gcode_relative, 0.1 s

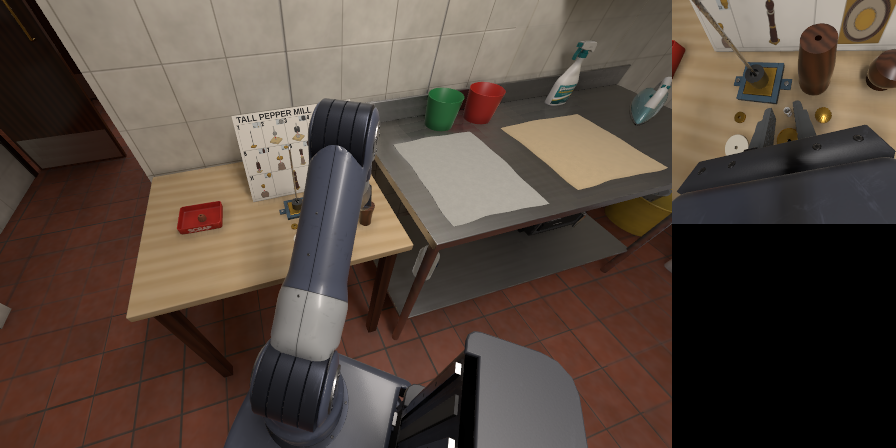R 245 -537 69, 61 -35 -71, -50 -87 0, 28. Camera -32 78 745, 23 -62 -75, -93 -35 0

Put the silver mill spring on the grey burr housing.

G91 G1 X1.7 Y-0.9 Z-4.2
